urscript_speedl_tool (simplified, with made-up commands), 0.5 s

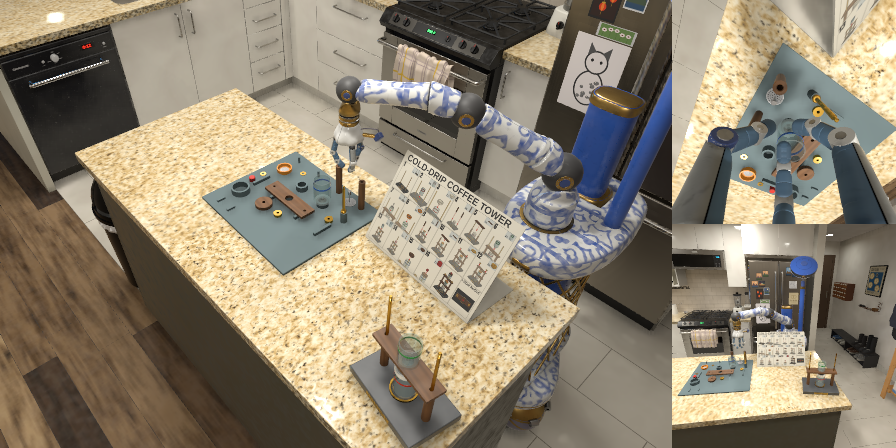R 35 982 1323, 1 100 -2, -73 -1 -69, 22, tips 0 -19 147, 17 9 146, -17 9 146. Base. Camera 1163, 0 68 73, 100 0 0

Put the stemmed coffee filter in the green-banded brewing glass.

speedl(in_tool([-0.008, -0.024, 0.128, 0.01, -0.03, 0.10]), a=5)
rq_move(215)
set_thumb([0.000, 0.000, 0.000])
set_index([0.000, 0.000, 0.000])
set_middle([0.000, 0.000, 0.000])
set_base([0.000, 0.001, -0.001])
